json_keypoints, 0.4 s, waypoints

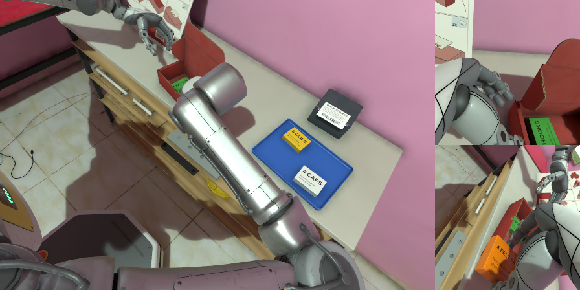R 552 -73 859, 30 -4 -95, 13 99 0, 33, tips 13 15 134, 17 80 135, 7 48 68, -12 46 60. L 661 204 860, -14 -75 -64, -99 7 13, 53, tips 13 -16 134, 25 -86 135, 7 -86 135, -12 -86 131. Base. Camera 230 -359 1372, 45 30 -84, 66 -75 9
{"right": {"points": [516.2, -68.2, 973.6, 548.5, -99.9, 859.4, 555.6, -47.0, 859.1], "thumb": [12.7, 14.7, 134.0], "index": [17.0, 80.4, 135.5], "middle": [6.7, 48.2, 68.1], "ring": [-11.6, 46.2, 60.2]}, "left": {"points": [677.6, 294.3, 937.3, 624.6, 206.7, 864.9, 697.0, 201.3, 855.4], "thumb": [12.9, -16.3, 134.4], "index": [24.9, -85.7, 135.4], "middle": [6.6, -85.6, 134.8], "ring": [-11.6, -86.3, 131.0]}, "base": [0.0, 0.0, 0.000]}

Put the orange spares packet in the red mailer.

{"right": {"points": [570.1, 21.3, 964.3, 602.9, -3.7, 850.0, 609.5, 33.9, 850.1], "thumb": [12.7, 25.9, 133.1], "index": [17.0, 69.5, 133.1], "middle": [6.7, 48.3, 68.0]}, "left": {"points": [677.6, 295.1, 937.1, 624.5, 207.3, 864.8, 697.1, 201.9, 855.3], "thumb": [13.3, -16.0, 134.5], "index": [24.9, -85.8, 135.9], "middle": [6.7, -85.9, 134.6], "ring": [-11.7, -86.5, 131.1]}, "base": [0.1, 0.0, 0.000]}
